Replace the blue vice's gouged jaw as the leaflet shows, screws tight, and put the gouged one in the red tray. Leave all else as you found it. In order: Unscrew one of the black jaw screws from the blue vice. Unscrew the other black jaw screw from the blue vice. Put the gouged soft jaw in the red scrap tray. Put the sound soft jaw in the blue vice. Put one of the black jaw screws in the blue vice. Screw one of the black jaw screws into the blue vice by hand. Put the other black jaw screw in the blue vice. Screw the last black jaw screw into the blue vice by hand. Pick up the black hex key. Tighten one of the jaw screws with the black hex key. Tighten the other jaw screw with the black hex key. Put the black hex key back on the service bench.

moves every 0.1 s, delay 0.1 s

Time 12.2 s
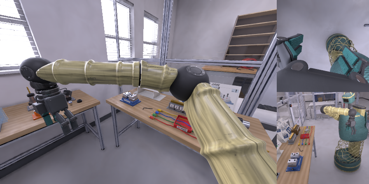C521 R421569327500600500591500459112e540521322 E524522

hold
B501500504
B503500513
B506500526
R499500500 B508500539
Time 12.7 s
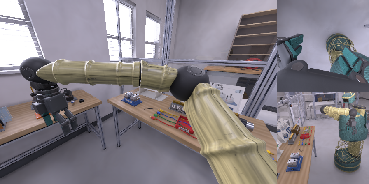C521 R421568327499600500591501459112e540521322 E524522

B511501550
R499500499 B513501559
B515501565
R499500499 B516501570
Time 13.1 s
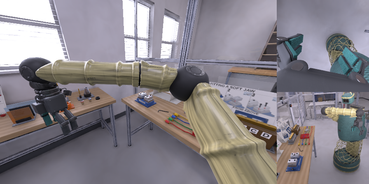C521 R420568327500600500591500459112e540521322 E524522

B516501574
B517501574
B516501571
B515501567
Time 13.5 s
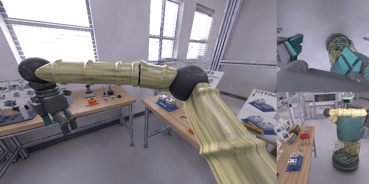C521 R420568327500600500591500459112e540521322 E524522

B514501560
B511501550
R501500500 B509501540
B506500527
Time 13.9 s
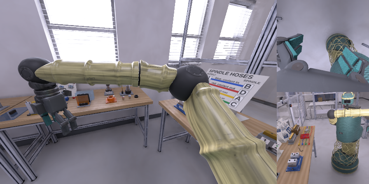C521 R420569327500600500591500459112e540521322 E524522

R501500501 B503500514
R502499500
hold
hold
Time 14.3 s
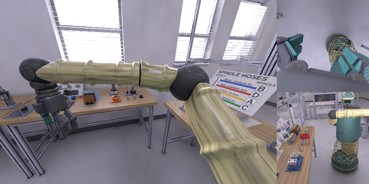C521 R421568327500600500591500459112e540521322 E524522

hold
E498500
E484503
E458508
E425514
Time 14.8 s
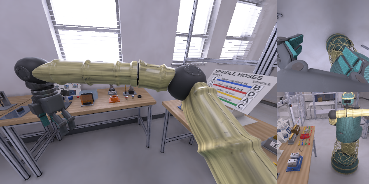C522 R414568322500600500594500465112e534520325 E520523

E394519
E371524
E359526
E358526
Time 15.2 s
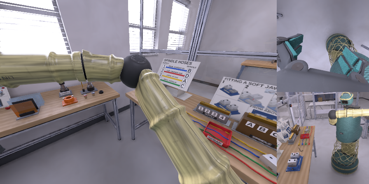C528 R379566267500600500599500516112e482518329 E491528

E369524
E392520
E424514
hold
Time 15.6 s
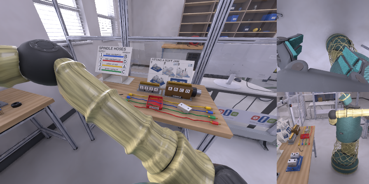C533 R375564203500600500579500562112e435516307 E462533

hold
hold
hold
hold
hold
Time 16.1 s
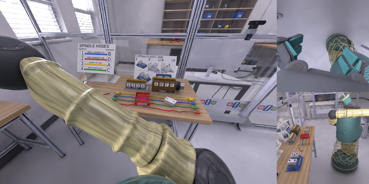C534 R377564196500600500574500567112e430516303 E458534

hold
R500500506500504500460
R500500514500509500460
R500500526500515500460
R499500536500521500460
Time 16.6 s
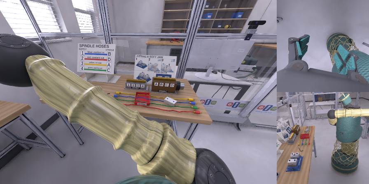C534 R377564202500600500583500556068e433515308 E458534

R499500547500528500460
R499500554500533500468
R499500558500535500500
R499500559500536500500
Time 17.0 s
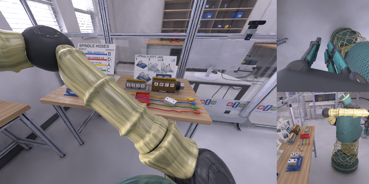C534 R376564225499600500599501511022e443510325 E458534

R499500559500536500500
R499500559501537499500
R499500559501536499500
R499500558500536500500
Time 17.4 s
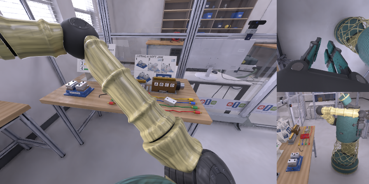C534 R376565251500600500590500456022e458505339 E458534

R499500559500536500500
R499500559501536500500
R498500558501536500500
R499500558501536500500
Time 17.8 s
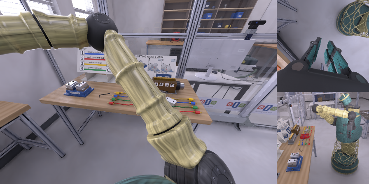C534 R375565278500600500552500415022e472501349 E458534

R499500560501536500500
R499500560501536500500
R499500559500536500500
R499500558500536500500
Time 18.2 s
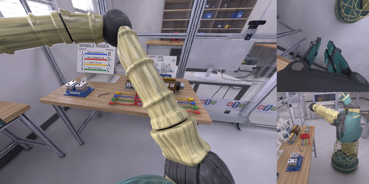C534 R375565304500600499499499400022e483499355 E458534

R498500559501536500500
R498500559501536500500
R499501558501536500500
R499501558501536500500
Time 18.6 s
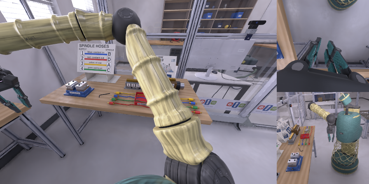C534 R374566331500600499445499416022e491497358 E458534

R499500559501536500500
R498500559501536500500
R498501558501536500500
R499501558501536500500
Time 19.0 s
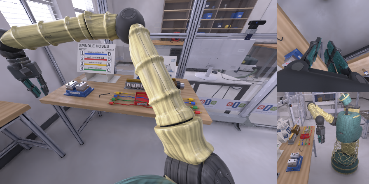C534 R374566357500600499409500459022e493498360 E458534

R499500558501536500500
R498500559501536500500
R498501558501536500500
R498502557501536500500
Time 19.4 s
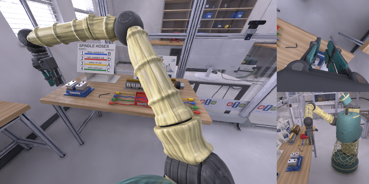C534 R373566384500600499401500514022e491500361 E458534

R498502555502536500500
R498504550501537500500
R498508539501538500500
R498511528501538500500
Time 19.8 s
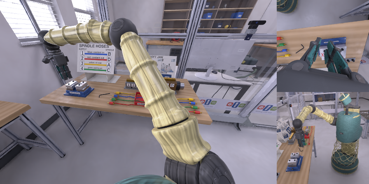C534 R373568406500600499425501566022e485505361 E458534

R499512515501534500500
R499512506501528500500
R499509502501520500500
R500506500501513499500
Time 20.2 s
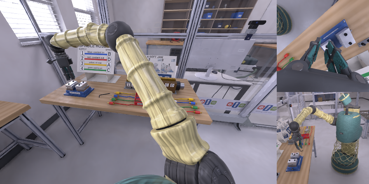C534 R373573411500600499460500592022e482506361 E458534

R500503499
R499501499500501500500
hold
hold
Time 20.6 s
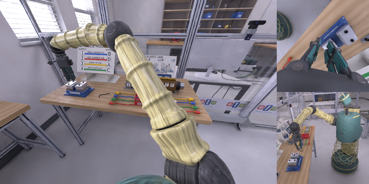C534 R372574411500600500465500594022e481506360 E458534

hold
hold
R500499499
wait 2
R499500499
hold
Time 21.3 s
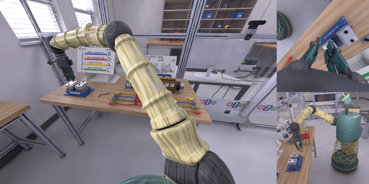C534 R372574410500600500465500594022e481506360 E458534

hold
R501502502500503500497
R502505504500505500500
R503509508500509500500
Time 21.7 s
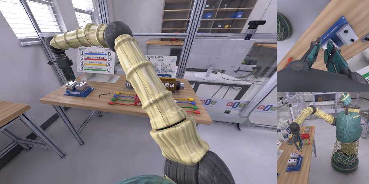C534 R373575411500600500469500595019e481507360 E458534

R504513511500512500500
R504517514500515500500
R505520515500516500500
R504521512501514500500
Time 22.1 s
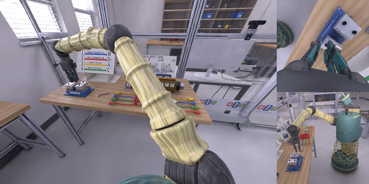C534 R374583417500600499490501600019e480510362 E458534

R503519509501510500500
R502516505500506500500
R501513502
R500509500
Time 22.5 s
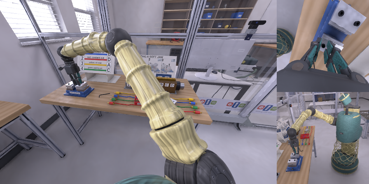C534 R375590420500600500501500600019e480512364 E458534

R500505500
hold
hold
hold
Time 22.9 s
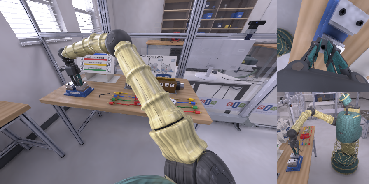C534 R375592420500600500501500600019e480513364 E458534

hold
R500499500500482500481e502501501
R500499500500463500500
R500500500500453500500
R499500499500449501500
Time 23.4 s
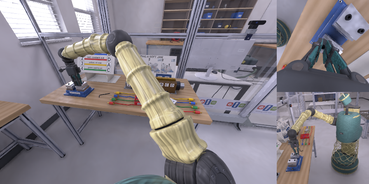C534 R376591420500600500464500593005e481515367 E458534

R498500498500448501500
R498500498500447500500
R498500498499447500500
R498500498499447500500
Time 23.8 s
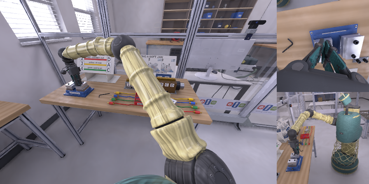C534 R376591420501600500408500539004e484520371 E458534

R498500498499447501500
R498500498499447501500e504509507
R498500498499447501500
R498500498499447500500
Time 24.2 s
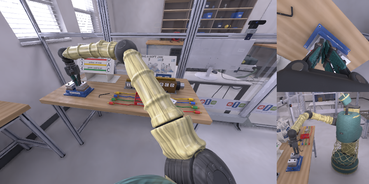C534 R375591420500600500409500459004e486524375 E458534

R498500498499448500500
R498500498499448501500
R499500499499449501500
R499500499499450500500
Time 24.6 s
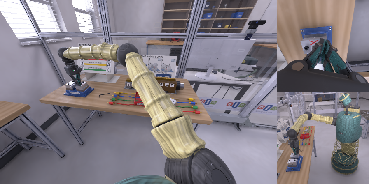C534 R376591420500600500466500406003e488529378 E458534

R498500498499450500500
R498500498499449500500
R498500498499449500500
R498500498500450500500
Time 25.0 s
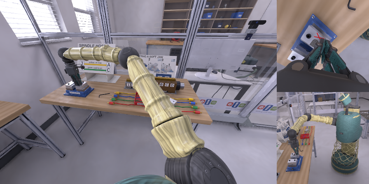C534 R376591420501600500541500409003e488533380 E458534

R498500498500450501500
R498500498499449501500
R498500498499449500500
R498500498499450500500
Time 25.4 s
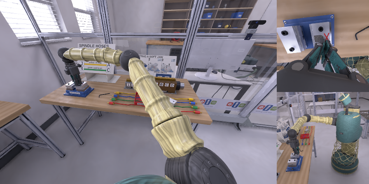C534 R376591420500600501593500464003e489536382 E458534

R498500498499450500500
R498500498499450500500
R498500498499450500500
R498499498499453501500
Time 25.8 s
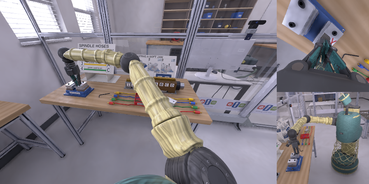C534 R376591420501600501592499539003e489540383 E458534

R498499498499461501500
R498500498500478500500
hold
hold
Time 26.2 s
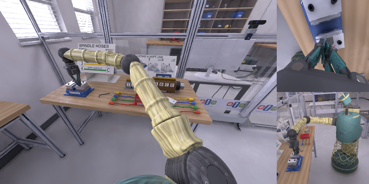C534 R376591420500600501565499576003e490541384 E458534

R499500499500519501512
R499500499500538501500
R499500499500546500500e499488495
R500499499500549500500
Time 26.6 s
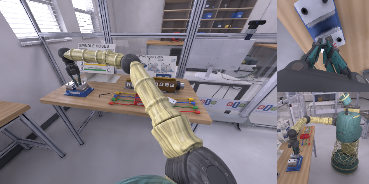C534 R376591420500600500588500548018e490539383 E458534

R500498499500551500500
R500500500500550500500
R500500500500550500500
R501500500500550500500
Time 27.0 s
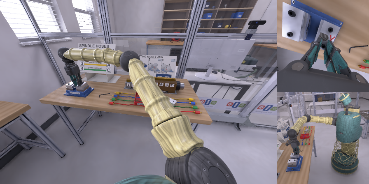C534 R376591420501600500596499472018e489535381 E458534

R500499500500550501500
R500499500501550500500
R500499499500550500500
R500500499500550500500
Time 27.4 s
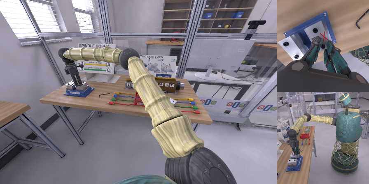C534 R376591420500600500549500413018e489532380 E458534

R500500500500550500500
R500499500500550500500
R500499499500550500500
R500500499501551500500
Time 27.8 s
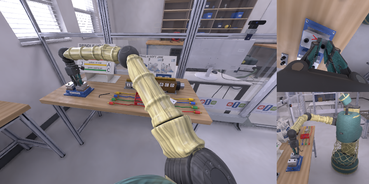C534 R376591420500600499474499403018e488529378 E458534

R500500500501552500500e497488493
R500499500500552500500
R500499500500552500500
R500500500500553500500
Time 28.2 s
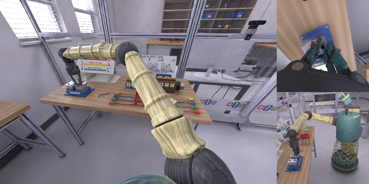C534 R376591420500600499413500452018e486524375 E458534

R500499500500552500500
R500499499501552500500
R500500500501552500500e494486489
R500500500500553500500
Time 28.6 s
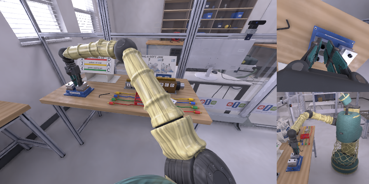C534 R376592420500600500405500530018e484519371 E458534

R500499500500553500500
R500499500500553500500
R500499499500551500500
R500500499500547500500
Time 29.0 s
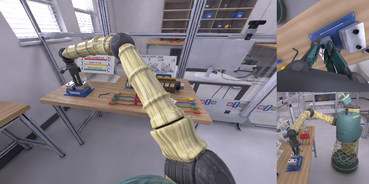C534 R376592420500600500456500590018e482514367 E458534

R500499500500533500482
R500499500500499500500
R500500500500468500500
R500501499500453500500
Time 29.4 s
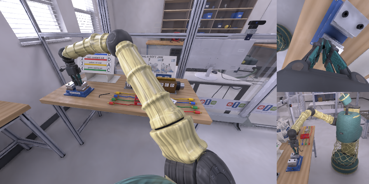C534 R376591420499600500478500598004e482514366 E458534

R500501499500448500500e505509509
R500501499500447500500
R500501499500447500500
R500500499500446500500
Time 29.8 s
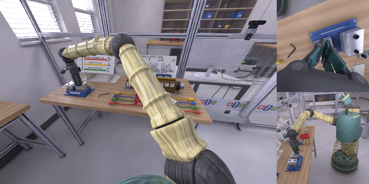C534 R376591420500600500416500554004e484518370 E458534

R500500499499446500500
R500500499499447500500
R499500499500447500500
R499500499500447500500
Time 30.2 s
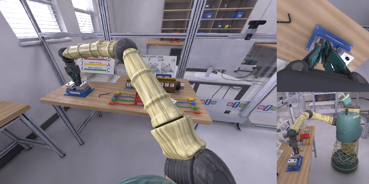C534 R376591420500600500403500476004e486523374 E458534

R500500499499447500500
R500500499499447500500
R500500499499448500500e502508505
R500500499499449500500
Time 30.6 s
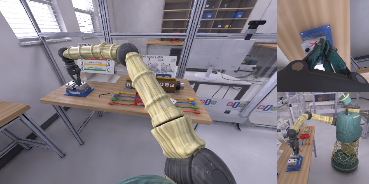C534 R376591420500600500452500413004e488528377 E458534

R499500499500450500500
R499500499500450500500
R500500499499450500500
R500500499499450500500
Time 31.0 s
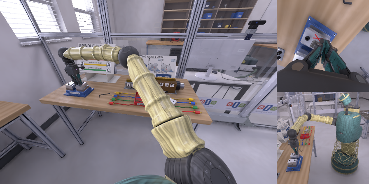C534 R376591420500600500527500404004e489532380 E458534

R499500499500450500500
R499500499500449500500
R499500499499450500500
R499500499499450500500
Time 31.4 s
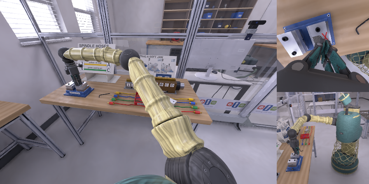C534 R376591420500600500587500450003e489536381 E458534

R499500499500450500500
R499500499500450500500
R499500499500449500500
R499500499500451500500
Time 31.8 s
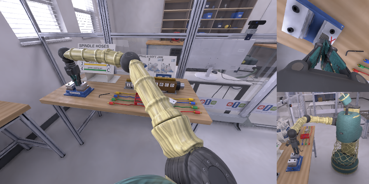C534 R376591420500600500597500525003e490539383 E458534

R499500499500454500500
R499500499500473500512
R499500499500508500500
R499501499500535500500
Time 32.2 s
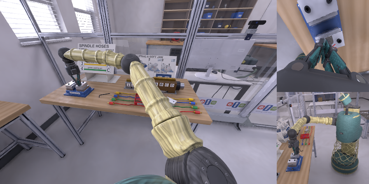C534 R376591420500600501574500568014e490540383 E458534

R500500499500547500500e499491496
R501499500500551500500
R500499500500550500500
R500500500500550501500
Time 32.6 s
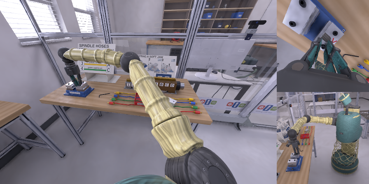C534 R376591420501600500600499503018e489537382 E458534

R500500499500551501500
R501499500500551500500
R499499500500550500500
R499500500500550500500
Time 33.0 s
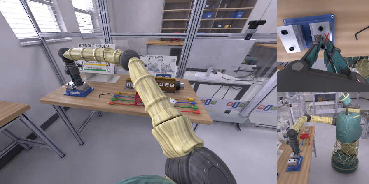C534 R376591420500600500573500432018e489534380 E458534

R500500499500550500500
R501500500500551500500e498488494
R500499500500550500500
R500498499500550500500
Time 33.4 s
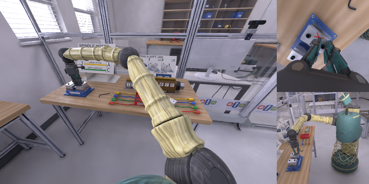C534 R376591420500600500504500400018e488529378 E458534

R500500499500550500500
R500500500501551500500
R500499500501552500500
R500499499500552500500
